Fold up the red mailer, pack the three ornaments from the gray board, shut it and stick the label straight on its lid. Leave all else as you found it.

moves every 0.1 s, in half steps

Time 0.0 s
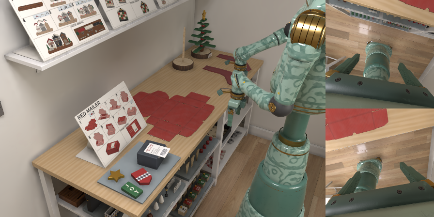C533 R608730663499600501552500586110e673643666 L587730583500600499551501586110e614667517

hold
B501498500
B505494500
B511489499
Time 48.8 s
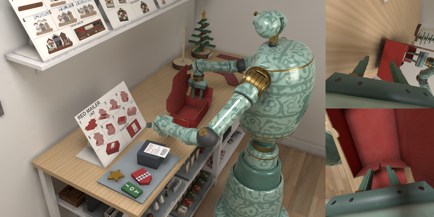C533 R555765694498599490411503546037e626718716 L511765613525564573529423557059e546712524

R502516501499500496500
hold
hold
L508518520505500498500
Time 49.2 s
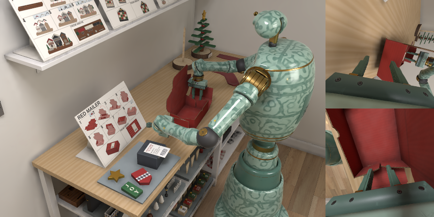C533 R555765694499599490411503546037e625718716 L511765614525563573529423557059e546712524

L519536541510500495500
R503516503 L528532557511500493500
L532514565511500493500
L531500562510500495500
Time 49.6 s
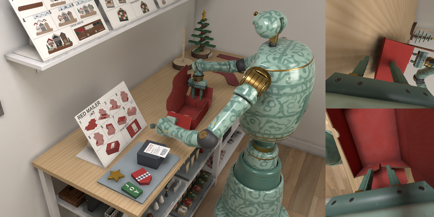C533 R555765694499599490411503546037e625718716 L517770626528555578525417550059e548719531

L527490554510500495492
L520480539519500490500
L513474528526500486490
L513474528520496492500
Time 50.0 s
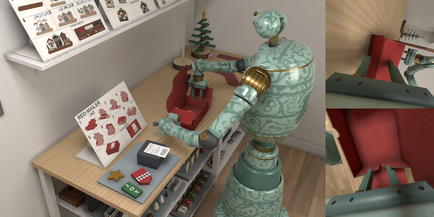C533 R555765694499599490411503546037e625718716 L521765634532541585518409537049e550724535

L515476535506492500500
L519484537497490508500
L517490536490488511495
L514498531484486515500
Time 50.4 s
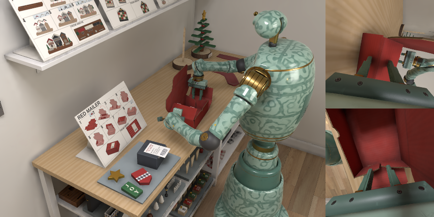C533 R555765694499599490411503546038e625718716 L525762641522547586521412542045e551724534

L512500526481486518500
L508504518480490520500
L503504510481492518497
L502506505479492516500
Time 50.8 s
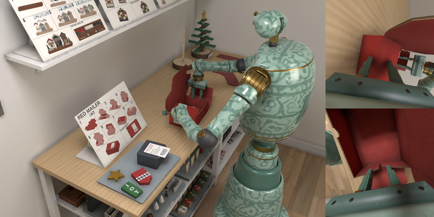C533 R555765694498599490411503546038e626718716 L526763643507561579529423557042e548721533

L502508505479492518500
L502510507476494519500
L502510507473494522500
L502512507470494523500
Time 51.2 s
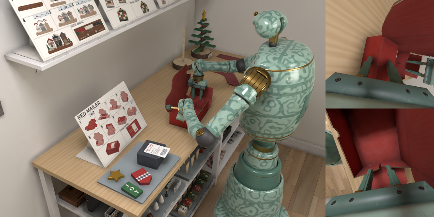C533 R555765694498599490411503546038e626718716 L527764644493574567537440571042e546721537

L502514507470494523500
L502516507470496523497
L502520507470496525500
L504522508470496525500
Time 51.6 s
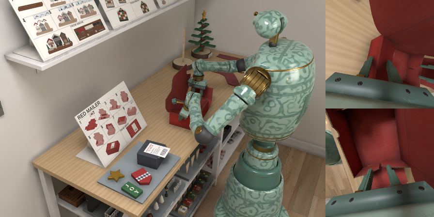C533 R555765694498599490411503546038e626718716 L527766645475583549542464583040e546724545

L503524510470498523505
L502528507468500518500
L499528504466500517500
L501528504464500517500
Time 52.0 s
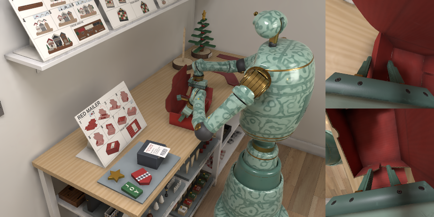C533 R555765694498599490411503546038e626718716 L527771646461587529545491589045e547728557

L501526503464500517503
L497524497467500516500
L493520491469500514500
L493516489472500511500
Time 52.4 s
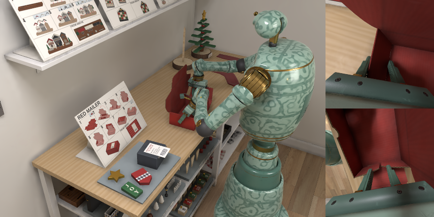C533 R555765694498599490411503546038e626718716 L527774645451587509544517588049e550731568

L493510489480500508490
L495504490494500500490
L495500492506500496482
L496498494515500493500
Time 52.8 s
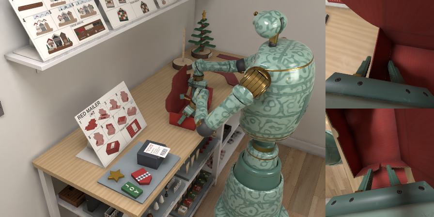C533 R555765694498599490411503546038e626718716 L526775643451587507545518588049e551731568

L495496496521500490470
L495496496521500489500
L495498496521500489479e485486458
L497502497511500493500
